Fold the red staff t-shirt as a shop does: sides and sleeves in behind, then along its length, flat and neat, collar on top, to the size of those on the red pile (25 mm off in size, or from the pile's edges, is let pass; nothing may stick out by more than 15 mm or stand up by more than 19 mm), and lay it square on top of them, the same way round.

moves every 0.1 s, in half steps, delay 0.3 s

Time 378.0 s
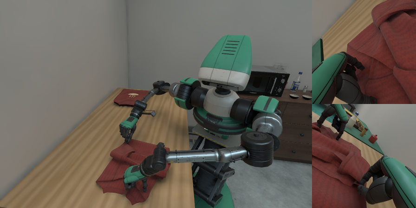C524 R467644440485594469458466416000t516540623i517554624m506545563r490543556l478541551e511604555 L484653375501600499597499474047t515496626i515412627m506457568r490459561l479459555e588587364

L504468501502500504500t500505499i500495499m500500506r500500504l500500503
L506468500502498504500t500506499i500494499r500501504l500501503
L508468499502498504500t500501499i500498499m500500507r500501506l500501505
L514470502503500505500t500499500i500501500
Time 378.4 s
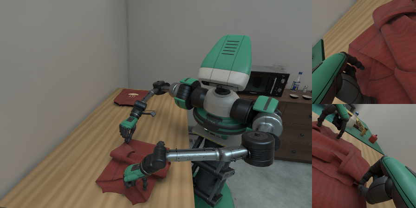C524 R466644440485594469458466416000t516540623i517554624m506545563r490543556l478541551e511604555 L484651375501600499597499474048t515496625i515410627m506457566r490459558l479459553e589586363

L521470503502500507500t500493501i500507501m500500499r500500501l501500501
L530470505502500507500t500496500i500503500m500500501r500500501l501500501e540478479
L537472506503500508500e547476477
L544474507503500508500t500499499i500500499
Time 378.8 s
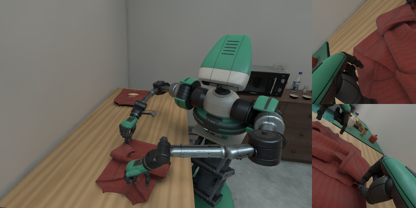C524 R466644440485594469458466416000t516540623i517554624m506545563r490543556l478541551e511604555 L486644375498600501597503475053t515499624i515406626m506457574r490460565l478461559e593583361

L550478507502500510500t500497500i500504500
L552482508504500511500t500496500i500503500
L550490509504500511500t500495500i500506500
L547494510504500511500i500503500
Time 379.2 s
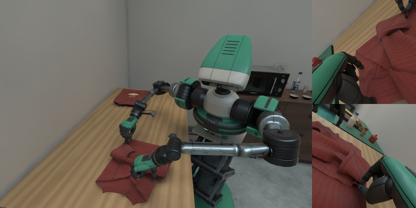C524 R466644440485594469458466416000t516540623i517554624m506545563r490543556l478541551e511604555 L493638376491600502596509475047t515495624i515410626m506457574r490460566l479461559e602579356

L545500510504500511500t500497500i500506500
L543504508504500511500t500496500e552496489
L542506510504500511500
L542506510504500511500t500497500i500505500
